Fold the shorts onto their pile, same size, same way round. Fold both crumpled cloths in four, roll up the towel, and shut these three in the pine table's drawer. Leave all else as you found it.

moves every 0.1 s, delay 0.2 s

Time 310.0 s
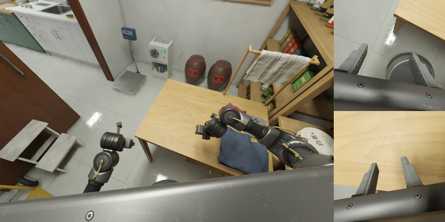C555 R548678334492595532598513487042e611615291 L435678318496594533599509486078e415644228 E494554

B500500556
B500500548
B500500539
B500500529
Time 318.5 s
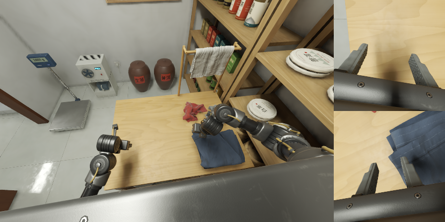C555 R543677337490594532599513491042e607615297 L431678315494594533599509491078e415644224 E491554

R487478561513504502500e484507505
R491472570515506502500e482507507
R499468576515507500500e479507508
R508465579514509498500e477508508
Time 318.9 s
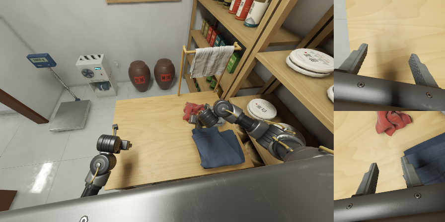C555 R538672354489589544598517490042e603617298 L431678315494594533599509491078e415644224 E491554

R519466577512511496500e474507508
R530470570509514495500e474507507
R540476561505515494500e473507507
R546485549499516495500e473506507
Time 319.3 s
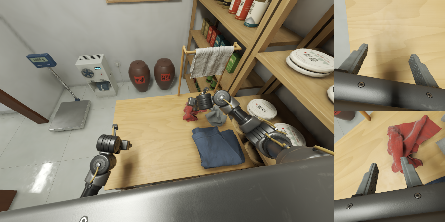C555 R539660383496581559597518483042e594619302 L431678315494594533599509491078e415644224 E491554

R549496535494515495500e473504507
R547507520489514497500e474503506
R542517506486511498500e475503505
R535524495484509501500e476503504
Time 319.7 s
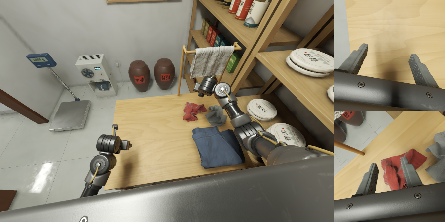C555 R555654403512580558593512465042e583621305 L431677315494594533599509491078e415644224 E491554

R527528488483507502500e478502503
R518529483483505504500e480501503
R510528480484503505500e482501503
R504524481486502505500e486501502
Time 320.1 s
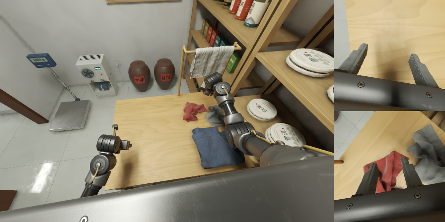C555 R570663402517592536587503451042e571623306 L431678315494594533599509491078e415644224 E491554

R500518484490501505500e489501502
R500512490493500503500e493500501
R500506494
R500502498
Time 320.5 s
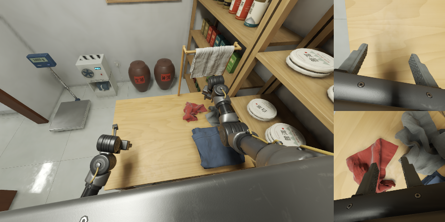C555 R571671396512597521586500449042e568623307 L431678315494594533599509491078e415644224 E491554

hold
hold
hold
R500501500 L500501500
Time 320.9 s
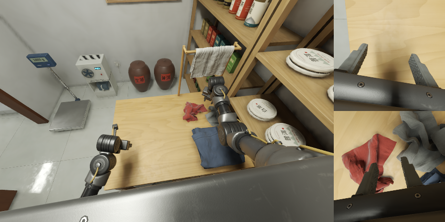C555 R571673395511598518586500450042e566623307 L431677315494594533599509491078e415644224 E491554

R500505500e500505500 L500505500e500505500
R500513500e500513500 L500514500e500513500
R500523500e500521500 L500523500e500521499
R500529500e500524500 L500529500e501524498
R500528500e500524500 L500528500e501524499
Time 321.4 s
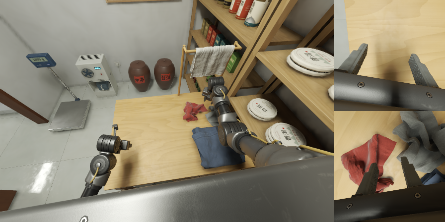C554 R571673395511598518586500450042e567623307 L431678315494594533599509491078e415644224 E491554

R500526500e500524500 L500526500e501524499
R500524499e500524500 L500523499e500524500
R500522499e500524500 L500521499e499524500
R500515500e500522500 L500515500e498522502
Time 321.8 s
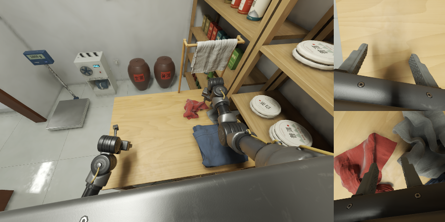C555 R571675395511598518586500450042e567623307 L431679315494594533599509491078e415644223 E491554

hold
hold
hold
hold
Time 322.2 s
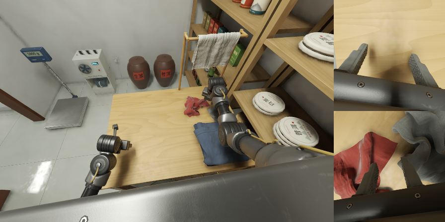C555 R571673394511598518586500450042e567623307 L431677315494594533599509491078e415643224 E491554

hold
R501503501500500500497
R501506502
R503510504
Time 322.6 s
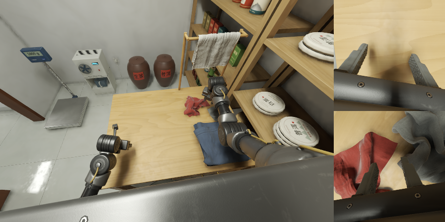C555 R571673395511598518586500450042e567623307 L431678315494594533599509491078e415644224 E491554

R503513504500500500495
R504515505
R503515506
R503515506
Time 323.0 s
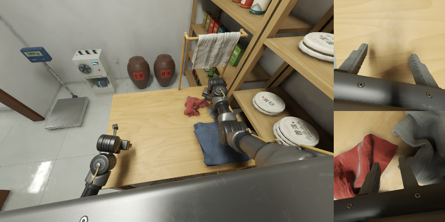C555 R572676396511598518586500450034e567622308 L431678315494594533599509491078e415644224 E491554

R503514505500500500497
R503512504
R502508504
R501505502
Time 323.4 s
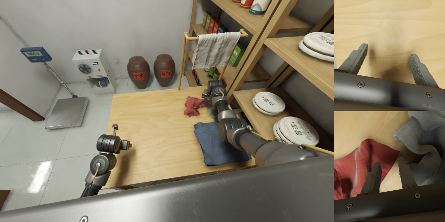C555 R573682398511598518586500450031e566619311 L431678315494594533599509491078e415644224 E491554

hold
hold
hold
hold
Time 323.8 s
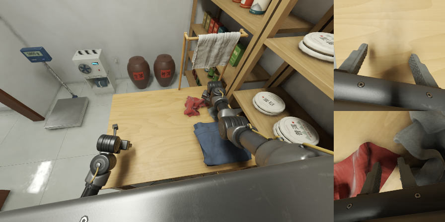C555 R574684399511598518586500450031e566618312 L431678315494594533599509491078e415644224 E491554

R500502500
R500503500
R500503501
R500503501
hold
R501503500
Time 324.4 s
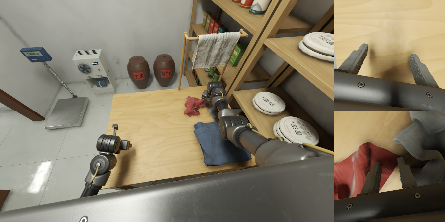C555 R574685399511598518586500450031e566618313 L431678315494594533599509491078e415644224 E491554

R501502501
R501503500
R500503500
R500504500
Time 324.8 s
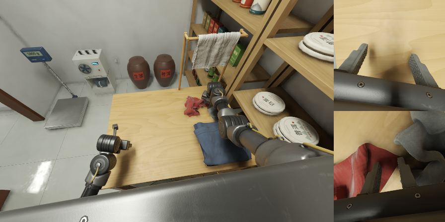C555 R574686399511598518586500450031e566617313 L431678315494594533599509491078e415644224 E491554

R500503501
R500503501
hold
hold
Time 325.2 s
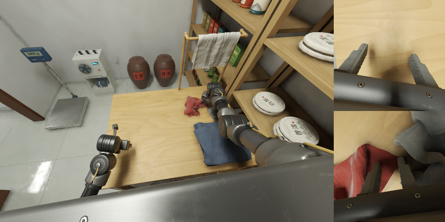C555 R574687400511598518586500450031e566617314 L431678315494594533599509491078e415644224 E491554

hold
R500503500500500500495
hold
hold
R501503499
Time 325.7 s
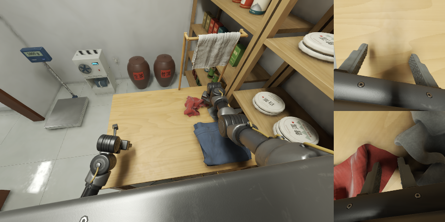C554 R574687400511598518586500450031e566616314 L431678315494594533599509491078e415644224 E491554

hold
R501504499
R501504499499500500495
hold
R501503499
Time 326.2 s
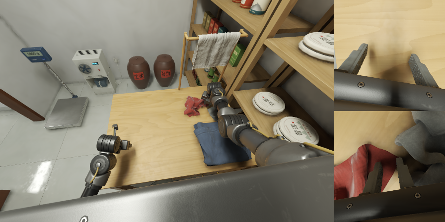C554 R574688400510598519586500450021e566616314 L431678315494594533599509491078e415644224 E491554

hold
R501504499500500500496
hold
hold
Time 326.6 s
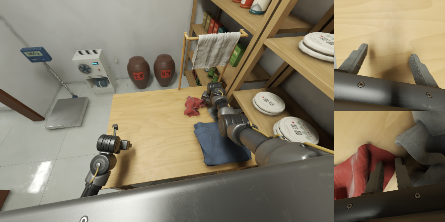C554 R574687400510598518586500450018e566616314 L431678315494594533599509491078e415644224 E491554

R501503499
R501503499499500499495
R501504499
hold
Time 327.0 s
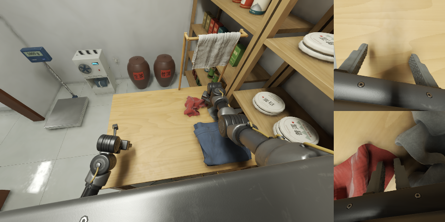C554 R574688400510598519586501450013e566616314 L431678315494594533599509491078e415644224 E491554

hold
R501504499500500500493
R501503499500500500493
R501504499500500500495
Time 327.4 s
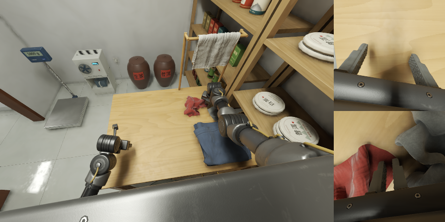C554 R574688400510598518586500450003e566616315 L431678315494594533599509491078e415644224 E491554

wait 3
R500503499
hold
R500504499
hold
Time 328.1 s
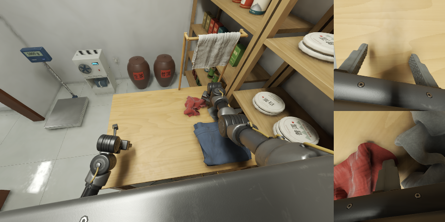C554 R574687400510598519587501450000e566616314 L431678315494594533599509491078e415644224 E491554

hold
R500499499
R499497498
R498492496
R497486495
